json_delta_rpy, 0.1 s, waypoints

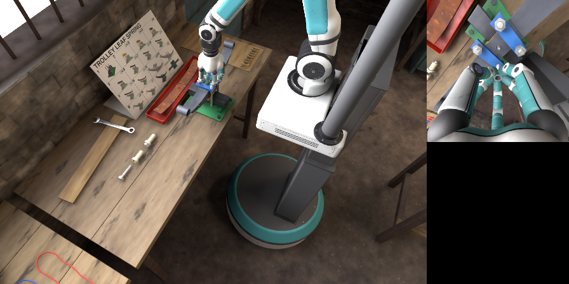R 426 40 1047, 0 0 -100, -99 16 0, 13, tips 0 -14 146, 14 -5 146, 9 12 146, -9 12 145, -13 -4 146. Base. Camera 34 795 1923, 24 -47 -85, -89 -45 0

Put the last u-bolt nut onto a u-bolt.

{"arm": {"position": {"x": 0.4, "y": -2.0, "z": -0.3}, "rotation": {"roll": 0.0, "pitch": 0.4, "yaw": -0.8}, "grip": 0.00, "thumb": {"thumb_x": 0.0, "thumb_y": 8.1, "thumb_z": -4.3}, "index": {"index_x": -12.3, "index_y": 6.1, "index_z": -7.4}, "middle": {"middle_x": -9.2, "middle_y": -12.8, "middle_z": -9.5}, "ring": {"ring_x": 8.9, "ring_y": -9.9, "ring_z": -7.5}, "little": {"little_x": 13.6, "little_y": 4.4, "little_z": -8.0}}, "base": {"forward": 0.2, "left": -0.1, "turn_left": 0.0}}
